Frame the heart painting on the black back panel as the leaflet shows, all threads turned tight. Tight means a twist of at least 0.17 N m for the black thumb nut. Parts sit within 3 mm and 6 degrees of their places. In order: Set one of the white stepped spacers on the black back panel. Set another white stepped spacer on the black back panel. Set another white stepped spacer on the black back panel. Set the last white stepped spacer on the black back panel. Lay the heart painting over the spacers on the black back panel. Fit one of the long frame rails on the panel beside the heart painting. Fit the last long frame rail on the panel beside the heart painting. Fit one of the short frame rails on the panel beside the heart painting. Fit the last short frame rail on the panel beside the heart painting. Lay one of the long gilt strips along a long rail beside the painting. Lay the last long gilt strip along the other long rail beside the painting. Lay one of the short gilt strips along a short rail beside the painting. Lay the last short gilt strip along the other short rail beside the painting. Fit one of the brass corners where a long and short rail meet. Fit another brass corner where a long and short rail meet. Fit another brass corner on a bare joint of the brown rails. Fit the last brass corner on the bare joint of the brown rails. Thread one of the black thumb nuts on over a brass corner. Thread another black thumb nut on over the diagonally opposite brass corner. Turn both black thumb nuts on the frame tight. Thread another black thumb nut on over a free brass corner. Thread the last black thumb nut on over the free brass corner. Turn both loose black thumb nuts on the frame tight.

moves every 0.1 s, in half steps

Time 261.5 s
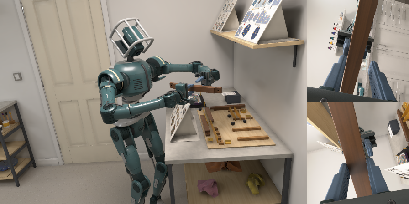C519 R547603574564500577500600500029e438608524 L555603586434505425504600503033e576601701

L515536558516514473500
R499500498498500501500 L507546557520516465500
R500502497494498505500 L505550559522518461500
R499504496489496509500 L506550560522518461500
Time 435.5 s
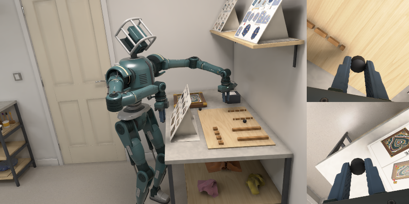C519 R502654594499600499530501595023e444602547 L624668682500600500406500466023e575598738

R536472611502398499500
R535472609502400499500
R534474603500404500500
R527478583500422500500
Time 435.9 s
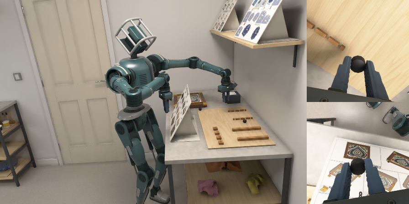C519 R509649617499600500458500591023e469601555 L624668682500600500406500466023e575598738

R520484561500444500500
R510492532502470499500
R502498511 L500500500
hold
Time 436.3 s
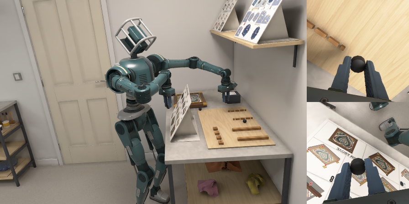C519 R512646625500600500435500576023e478600559 L624668682500600500406500466023e575598738

R499500498500500500500
hold
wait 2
B498503504
B496508510
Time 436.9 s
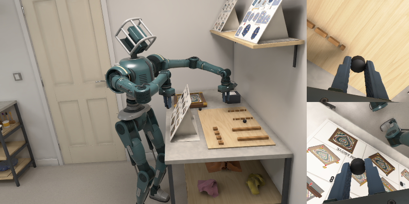C519 R512647625500600500435500576023e478600560 L624668682500600500406500465023e575598738

B493514518
B490519525
B486524531
B484527536
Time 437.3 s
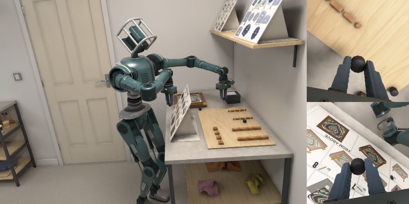C519 R516647638500600500430500571023e487600570 L624668702500600500409500459023e571598755

B482531541
R501500502 B480533544
B479535547
B479536548
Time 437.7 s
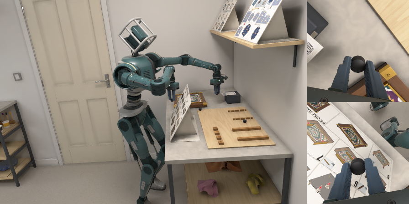C519 R522647662499600500421500562023e501600591 L620668740500600500415500448023e561598785

B479537548
B479535547
B480533545
B482530541
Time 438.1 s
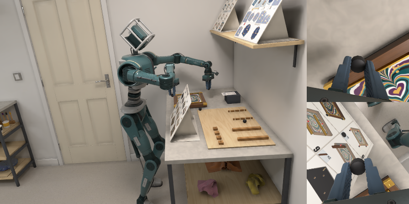C519 R524646689500600500414500550023e514600615 L611668779500600500423500436023e546598816

B485528536
B487523530
B490518524
B493513517
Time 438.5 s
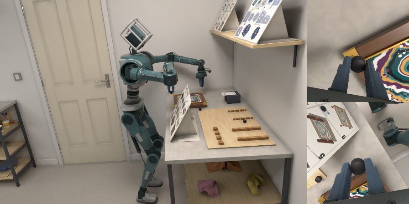C519 R523646707500600499409500542023e520600632 L601669805500600500429500429023e533598835

B496508510
hold
hold
hold
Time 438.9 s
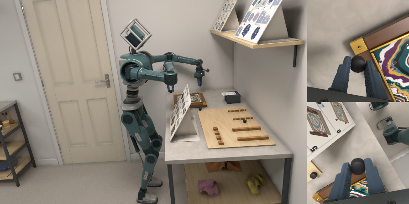C519 R523646710500600500409500540023e521600636 L599668809500600500430500428023e531598838

hold
hold
hold
hold
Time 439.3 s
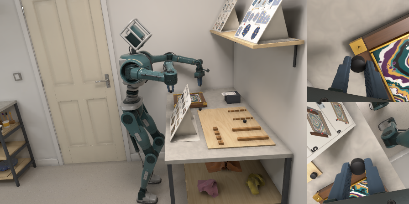C519 R523646710500600500409500540023e521600636 L600668809500600500430500428023e531598838

R507520519500498500500 L500516498500494500500
R514544542 L499532496500488500500
R520570568500494500500 L501540494500488500500
R527588585500492500500 L501534496500490500500
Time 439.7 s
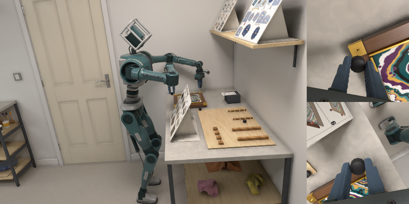C519 R526655718499600499408499539023e525604644 L599674809500600500435500424023e531601837

R530596593 L500520498500494500500
R528592591502494498500 L500510498
R523572573502494498500
R515550550502496498500 L500500500
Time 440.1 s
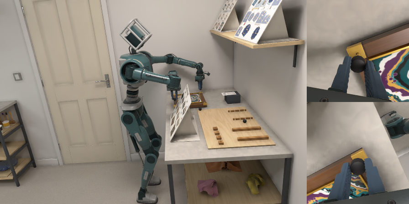C519 R531674736499600499406500534023e528614662 L600677808500600500437500422023e532602836

R510526525
R503508508
hold
hold
hold
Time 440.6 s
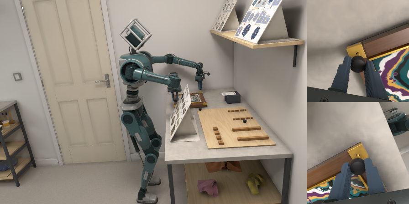C519 R533677739500600500406500534023e528615665 L600677808500600500437500422023e532602836

hold
R500502500 L500502500
R500506500 L500506500
R500510500 L500510500
R500512500 L500512500
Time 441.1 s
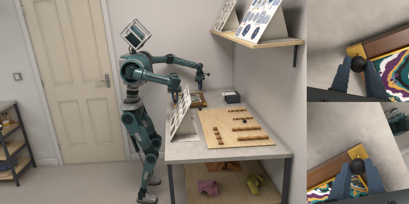C519 R533678739500600500406500534023e528616665 L600678808500600500437500422023e532602836

R500512500 L500510500
R500510500 L500510500
R500510500 L500510500
R500510500 L498512500
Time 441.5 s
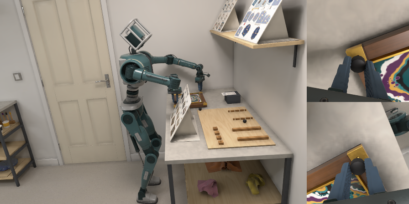C519 R533681739500600500406500534023e527617665 L600680808500600500437500422023e532603836

R500510500 L498510500
R500510500500502500500 L500510500500502500500
R500510500500506500500 L502508500500506500500
R500508500500510500500 L500508498500510500500
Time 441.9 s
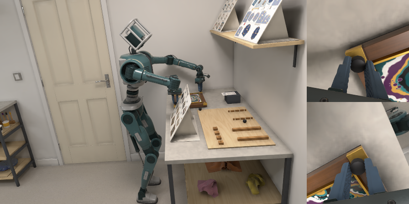C519 R533683739500600500407500536023e527618665 L599682808500600500435500424023e532604835

R500506500500514500500 L500506500500514500500
R502506500500518500500 L500506500500518500500
R502504502500514500500 L500504500498514500500
R502504502500508500500
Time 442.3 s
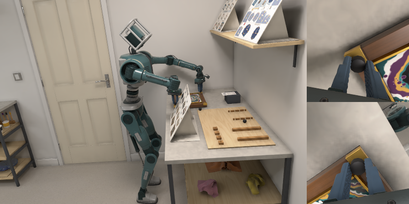C519 R532684739500600499411500545023e527619665 L599683808500600500428500431023e532605835

R500500500500500500500 L500500500500500500500
hold
hold
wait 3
R502502500500518500500 L502502500500524500500
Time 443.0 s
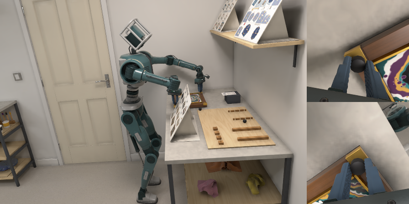C519 R532684739500600499411500545023e527619665 L599683808500600500428500431023e532605835

R502504502500544500500 L502502500500552500500
R502504502500578500500 L502502500500584500500
R502504502500604500500 L502502500500608500500
R502504500500618500500e484536498 L502502500500620500500
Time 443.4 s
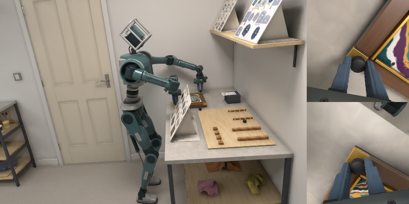C519 R532684739500600499444500583023e525622665 L599683808500600500402500480023e532605835

R502504500500624500500 L502502500500624500500
R502504500500622500500 L502502500500622500500
R502504500500622500500e480538503 L502502500500622500500
R502504500500622500500 L502502500500622500500
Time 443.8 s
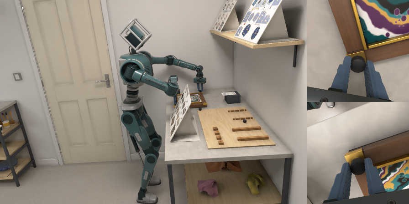C519 R532684739499600499529501596023e522630665 L599683808500600499423501564023e532605835

R502502500500624500500 L502502500500624500500
R502502500500624500500e473540508 L502502500500624500500
R502502500500622500500 L502502500502622500500
R502502500500622500500e481526507 L502502500502622500500
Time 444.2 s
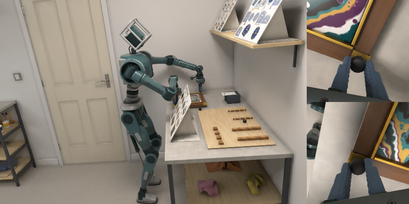C519 R532684739500600499593501537023e517638667 L599683808500600499502501600023e532605835

R502502500500622500500e490512501 L502502500502622500500
R502502500500622500500e496506501 L502502500502624500500
R502502500500622500500e500500498 L502502500502624500500
R502502500500622500500e500500498 L502502500502624500500
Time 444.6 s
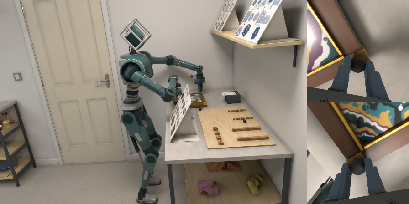C519 R532684739500600499588500452023e515639667 L599683808500600499579500561023e532605835

R500502500500624500500e502498498 L502502500502624500500
R500502500500622500500e502500498 L502502500500622500500
R500502500500622500500e504496497 L502502500500624500500
R500502500500620500500e496504501 L502502500500622500500
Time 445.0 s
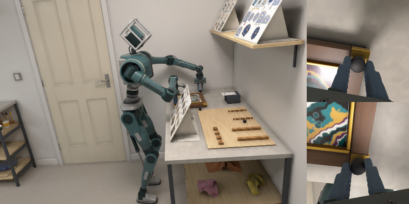C519 R532684739500600499517499402023e516639667 L599683808500600500597500476023e532605835

R500502500500622500500e494506501 L502502500500622500500
R500502500502622500500e498502500 L502502500500622500500
R500502502502622500500e498502498 L502502500500624500500
R500502502502620500500e498504500 L502502500500624500500
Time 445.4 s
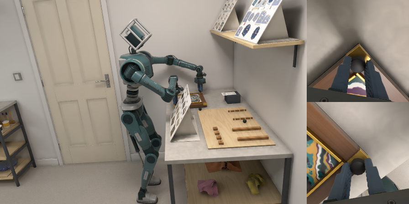C519 R532684739500600499434499425023e515639668 L599683808500600500541500409023e532605835

R502502502502608500510 L502502500500610500510
R502502502502542500508 L502502500500542500508
R500502500500466500500 L502502500500466500500
R500500500500414500500 L498500500500414500500
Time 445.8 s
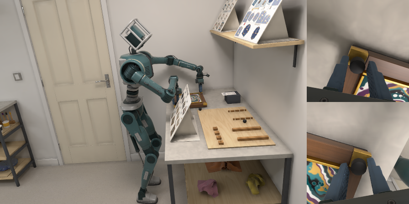C519 R533684739499600499414499449031e515640668 L600684808500600499510499400031e532605835

R500500500500388500500 L498500500500388500500
R500500500500380500500 L500500502500380500500e500494500
R500500500500376500500 L500500500500376500500
R498500500500378500500 L500500500500378500500
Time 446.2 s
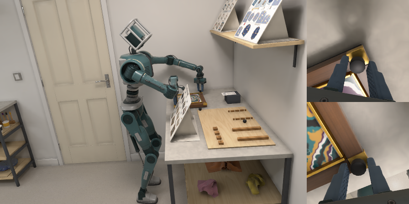C519 R533684739500600499481499402031e520632666 L600683808500600500581500441031e532605835

R500500500500378500500 L500500500500378500500
R500500500500378500500 L500500500500376498500
R500500500500376500500 L500500500500376498500
R498500500500378502500 L500500500500378500500
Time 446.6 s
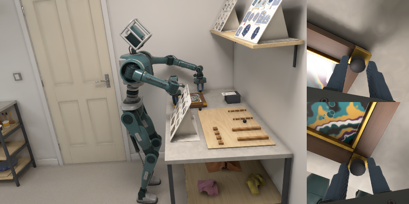C519 R533684739500600499565499424031e525624665 L600684808501600500596500527031e532605835

R500500500500376502500 L500500500500378500500
R502500500500376500500 L500500500500376500500e500494500
R500500500502378500500 L500500502500378500500
R498500498500378500500 L502500500500378498500
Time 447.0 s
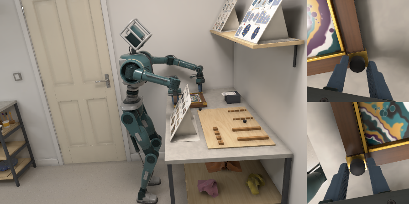C519 R533684739500600499600500503031e527617666 L600683808500600500539500592031e532605835

R500500498500378500500 L500502498500378500500
R500500500500378500500 L500500500500378500500
R502500500500378500500 L500500500500376500500
R500500500500378502500 L500500500500376498500
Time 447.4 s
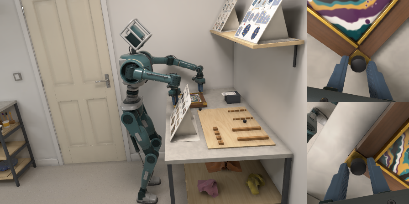C519 R532684739500600499560500580031e529611666 L600684808500600500453500588031e532605835

R500500500500378500500 L500500500500376500500
R500500500500376500500 L500500500500378500500
R500500500500376500500 L500500500500378500500e500492500
R502500500500378500500 L500500500500378500500
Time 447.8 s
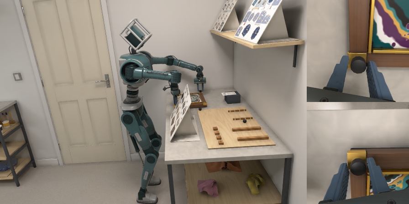C519 R533684739500600500474500597031e531607668 L600684808500600500402500518031e532605835

R500500500500378500500 L500498500500378500500
R500500500500378500500 L498500500500378500500
R500500500498390500482 L498500500500390500482
R500500500500458500500 L500500500500456500500
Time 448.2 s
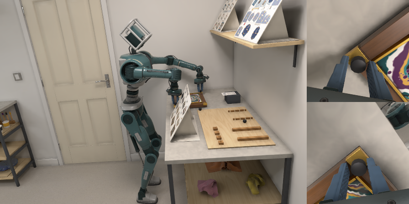C519 R533684739499600499410500544026e531603669 L599683808500600500422500437029e532605835

R500500502500532500500 L502500500500532500500
R500500500500586500500 L502500500500586500500
R502498500500612500500 L502500500500612500500
R502498500500622500500 L502500500500622500500
